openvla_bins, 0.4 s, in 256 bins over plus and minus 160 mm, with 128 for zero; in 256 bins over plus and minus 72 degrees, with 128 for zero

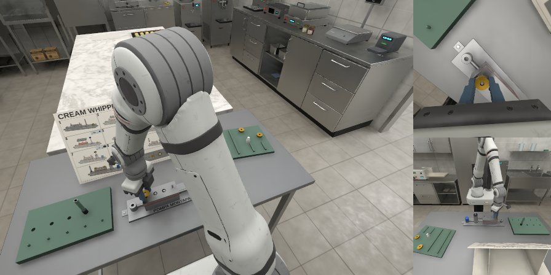R -219 199 711, 0 73 69, 28 -66 70, 27. Base. Camera 715, 0 -73 -68

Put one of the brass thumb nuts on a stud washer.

128 128 128 128 129 129 91 128 128 128
